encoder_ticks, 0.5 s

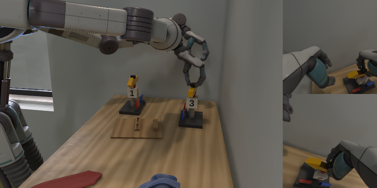R joints 93 6 -98 66 51 -86 103, 837 82 211, 0 1 -100, 80 -60 0, 21, tips 15 37 152, 34 77 154, 10 80 154. L joints 72 25 -26 53 66 -77 -10, 915 254 309, -14 -34 -93, -92 38 0, 41, tips 21 -28 153, 30 -88 154, 6 -89 154. Torso joints 558. Base. Camera 336 -1180 549, 17 94 -29, 98 -18 0
3104,2120,938,2805,2626,1065,3216,21,15,37,152,34,77,154,10,80,154,2864,2335,1747,2652,2797,1170,1939,41,21,-28,153,30,-88,154,6,-89,154,558,0,0,2048

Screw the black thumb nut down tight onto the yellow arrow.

3089,2028,965,2645,2666,919,3394,5,29,62,144,32,66,151,8,66,148,2863,2335,1748,2655,2797,1170,1941,41,22,-28,153,30,-89,154,6,-89,154,558,0,0,2048
